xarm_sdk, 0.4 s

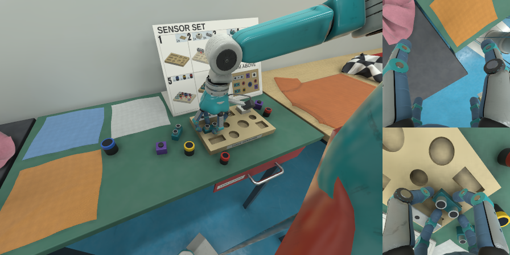R 346 -328 817, 3 0 -100, 34 94 1, 58, tips 0 -34 123, 22 0 123, 0 37 122, -19 0 122. L 458 234 1051, 0 -1 -100, -21 -98 1, 126, tips 0 73 123, 73 0 123, 0 -73 123, -73 0 123. Base. Head -42 44. Camera 137 -55 1136, 53 -48 -70, -67 -74 0
right.set_servo_cartesian([346.2, -328.1, 816.8, 179.3, 1.3, 160.4])
right.set_gripper_position(391)
right.move_thumb(0.0, -34.1, 122.7)
right.move_index(22.4, 0.0, 122.6)
right.move_middle(0.0, 37.2, 122.5)
right.move_ring(-19.1, 0.0, 121.7)
left.set_servo_cartesian([458.3, 233.7, 1050.6, 179.7, -0.2, -12.0])
left.set_gripper_position(850)
left.move_thumb(0.0, 72.7, 123.1)
left.move_index(72.8, 0.0, 123.1)
left.move_middle(0.0, -72.8, 123.1)
left.move_ring(-72.8, 0.0, 123.1)
base.move(0.0, 0.0, 0.0)
head.move(-42.1, 44.0)

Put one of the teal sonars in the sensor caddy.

right.set_servo_cartesian([349.7, -324.8, 853.3, 179.3, 1.3, 162.9])
right.set_gripper_position(388)
right.move_thumb(0.0, -36.1, 123.7)
right.move_index(35.4, 0.0, 123.6)
right.move_middle(0.0, 35.2, 123.5)
right.move_ring(-46.7, 0.0, 122.7)
left.set_servo_cartesian([458.6, 233.5, 1050.5, 179.6, -0.2, -12.0])
base.move(-0.2, 0.0, 0.0)
head.move(-42.0, 44.0)
